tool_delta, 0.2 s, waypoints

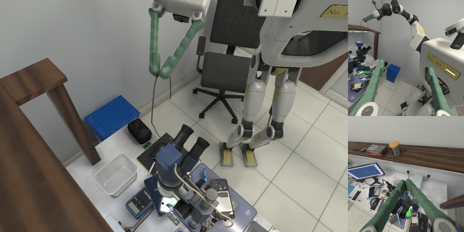R -11 280 309, -26 59 -76, -95 0 32, 0. L 688 326 444, -86 16 49, 48 -12 87, 124. Camera 960, 4 81 59, 100 -5 0

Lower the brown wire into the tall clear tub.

R500500500500500500499
